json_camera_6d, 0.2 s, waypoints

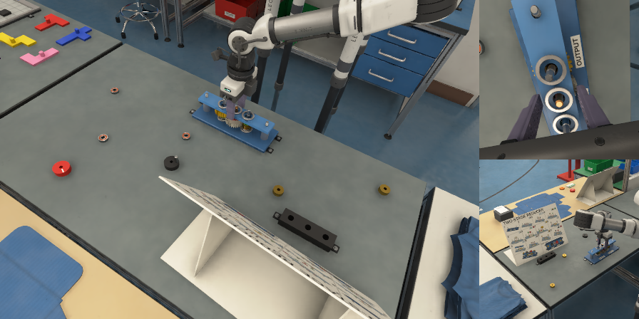R -10 -143 863, -9 61 79, 51 -65 56, 49. Base. Camera 662, 9 -61 -79
{"arm": {"position": [-0.010, -0.143, 0.863], "rotation": [-0.855, -0.453, 0.251, 0.510, -0.653, 0.560], "gripper": 0.049}, "base": [0.000, 0.000, 0.000]}

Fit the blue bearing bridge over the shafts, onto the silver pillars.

{"arm": {"position": [-0.010, -0.142, 0.864], "rotation": [-0.856, -0.453, 0.251, 0.510, -0.652, 0.562], "gripper": 0.052}, "base": [0.000, 0.000, 0.000]}
